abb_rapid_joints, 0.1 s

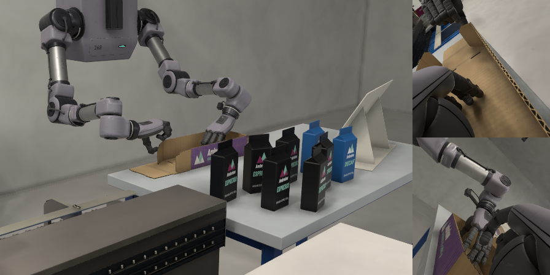R joints 23 15 83 89 -84 -72, 548 -141 871, 13 63 -76, 17 74 65, 34, tips 16 13 111, 24 79 112, 5 44 75, -11 40 66, -27 37 59. L joints 44 -10 55 32 -95 -78, 594 63 815, -4 -3 -100, 0 100 -3, 96, tips 15 10 122, 26 -105 124, 5 -106 125, -16 -106 122, -40 -102 103. Torso joints 426. Base. Camera 1880 -1417 1354, -65 72 -24, 74 67 3
T_ROB_R: MoveAbsJ [22.7,14.8,83.0,89.1,-83.7,-71.7], vmax, fine, tool0;
T_ROB_R: g_MoveTo 34.0;
T_ROB_R: Set_thumb [16.1,12.6,110.7];
T_ROB_R: Set_index [23.8,79.4,112.0];
T_ROB_R: Set_middle [5.0,43.8,74.6];
T_ROB_R: Set_ring [-11.3,39.8,66.5];
T_ROB_R: Set_little [-27.0,37.3,59.2];
T_ROB_L: MoveAbsJ [43.9,-10.2,54.8,31.6,-95.2,-78.1], vmax, fine, tool0;
T_ROB_L: g_MoveTo 96.0;
T_ROB_L: Set_thumb [15.4,10.4,122.5];
T_ROB_L: Set_index [25.9,-105.5,124.4];
T_ROB_L: Set_middle [5.0,-106.1,125.2];
T_ROB_L: Set_ring [-16.1,-106.3,121.9];
T_ROB_L: Set_little [-39.7,-101.9,103.2];
Set_torso [426.2];
Set_base [0.0,0.0,0.0];

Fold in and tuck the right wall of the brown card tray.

T_ROB_R: MoveAbsJ [25.9,10.6,79.8,84.5,-83.7,-71.7], vmax, fine, tool0;
T_ROB_R: g_MoveTo 33.8;
T_ROB_R: Set_thumb [15.4,12.9,110.6];
T_ROB_R: Set_index [23.8,79.4,111.9];
T_ROB_R: Set_middle [5.0,43.8,74.8];
T_ROB_R: Set_ring [-11.3,39.8,66.6];
T_ROB_R: Set_little [-27.0,37.3,59.1];
T_ROB_L: MoveAbsJ [43.5,-11.1,52.8,27.6,-94.0,-77.4], vmax, fine, tool0;
T_ROB_L: g_MoveTo 86.7;
T_ROB_L: Set_thumb [15.9,8.2,123.0];
T_ROB_L: Set_index [26.2,-105.1,124.8];
T_ROB_L: Set_middle [5.0,-93.8,129.0];
T_ROB_L: Set_ring [-16.3,-106.8,121.8];
T_ROB_L: Set_little [-39.8,-102.0,103.3];
Set_torso [425.0];
Set_base [0.1,0.1,0.0];
